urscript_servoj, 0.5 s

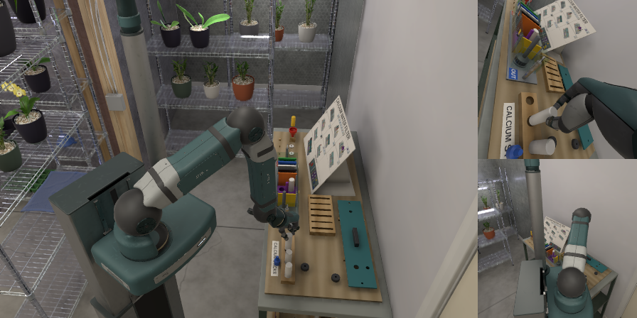R joints -70 61 115 -35 -10, 217 470 121, 11 0 -99, 20 98 3, 8, tips 15 31 125, 15 65 126, 7 44 66. Torso joints 880. Base. Camera 678 -343 1236, -50 59 -63, 78 63 -3
servoj([-1.2298, 1.0573, 2.0108, -0.6055, -0.1766])
rq_move(233)
set_thumb([0.015, 0.031, 0.125])
set_index([0.015, 0.065, 0.126])
set_middle([0.007, 0.044, 0.066])
set_torso([0.880])
set_base([0.000, 0.000, 0.0000])

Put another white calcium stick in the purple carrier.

servoj([-1.2376, 0.8236, 2.1167, -0.4773, -0.1773])
rq_move(255)
set_thumb([0.015, 0.038, 0.123])
set_index([0.016, 0.059, 0.125])
set_base([0.000, 0.000, -0.0001])
